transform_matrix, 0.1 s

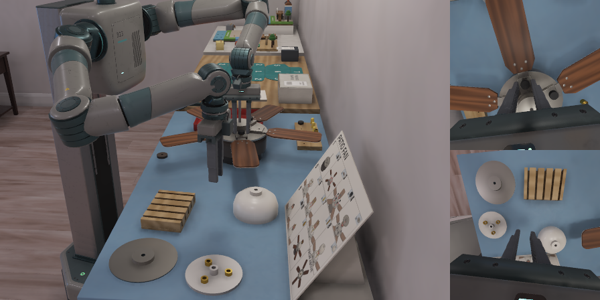R 604 -401 198, 0 0 -100, -3 100 0, 28. L 531 45 138, 0 0 -100, -96 -29 0, 33. Base. Camera 994 -1384 771, -31 85 -43, 94 34 -1
right matrix: -0.999 -0.035 -0.003 0.604 -0.035 0.999 0.000 -0.401 0.003 0.000 -1.000 0.198; gripper: 0.028
left matrix: 0.289 -0.957 0.001 0.531 -0.957 -0.289 0.002 0.045 -0.001 -0.002 -1.000 0.138; gripper: 0.033
base: 0.000 0.000 0.000

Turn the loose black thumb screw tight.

right matrix: -0.999 -0.035 -0.002 0.604 -0.035 0.999 0.000 -0.401 0.002 0.000 -1.000 0.198
left matrix: 0.817 -0.577 -0.001 0.532 -0.577 -0.817 0.003 0.046 -0.003 -0.002 -1.000 0.139
